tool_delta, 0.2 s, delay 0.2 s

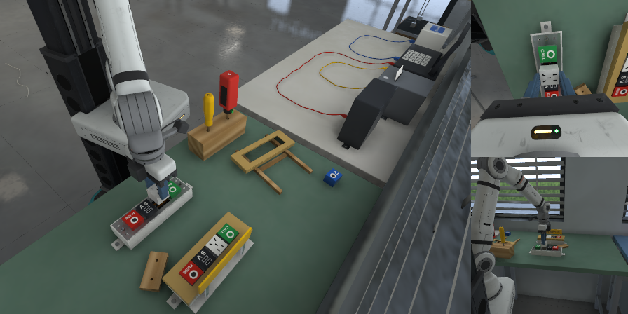R -150 542 400, 0 100 1, 78 1 -63, 37. Camera 631, 5 72 69, 100 -7 0

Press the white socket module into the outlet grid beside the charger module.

R499500516500500500463
